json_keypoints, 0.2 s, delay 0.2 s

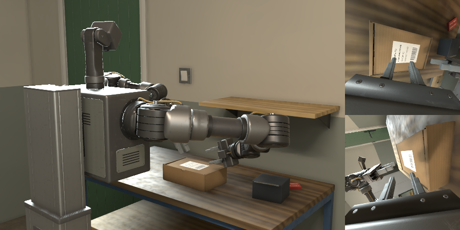R 569 -90 139, 0 94 -34, 0 -34 -94, 40. L 571 64 141, 16 -42 -89, -7 -91 42, 35. Base. Camera -759 -1103 598, 72 67 -17, 68 -73 -1
{"right": {"points": [568.5, -202.4, 180.0, 568.8, -79.3, 167.3, 569.0, -99.9, 110.7]}, "left": {"points": [551.6, 114.2, 248.0, 569.3, 38.9, 152.4, 573.0, 88.3, 129.7]}, "base": [0.0, 0.0, 0.000]}

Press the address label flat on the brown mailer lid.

{"right": {"points": [546.3, -251.3, 219.8, 546.3, -123.1, 221.5, 546.6, -153.9, 136.6]}, "left": {"points": [528.8, 163.2, 288.5, 545.1, 72.1, 200.0, 551.1, 153.3, 162.8]}, "base": [0.1, 0.0, 0.000]}
